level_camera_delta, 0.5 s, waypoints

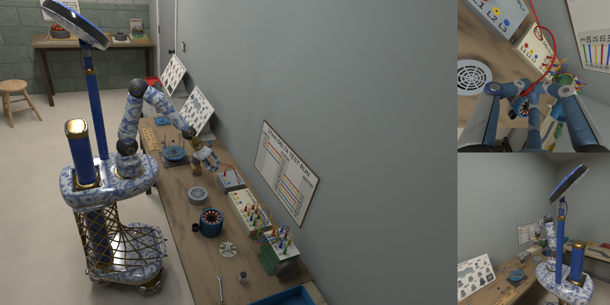R 47 1049 1268, 62 77 -15, 44 -50 -75, 5, tips 0 -15 144, 4 6 142, -7 5 141. Base. Camera 1302, 7 59 80, 99 -11 0

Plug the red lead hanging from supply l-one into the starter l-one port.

R579575501546485451505t500522487i480485483m519487485 B500500500
